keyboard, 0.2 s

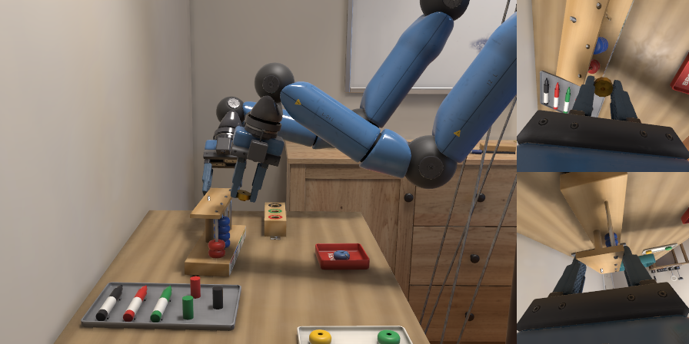R -83 328 1243, -8 71 -70, 99 0 -11, 58. L -28 292 1090, -26 96 5, 96 26 6, 28. Base. Camera 1213, 0 22 97, 100 0 0

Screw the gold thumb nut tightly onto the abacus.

R> x12 L> a28 r5 w27 k1 l5 x14
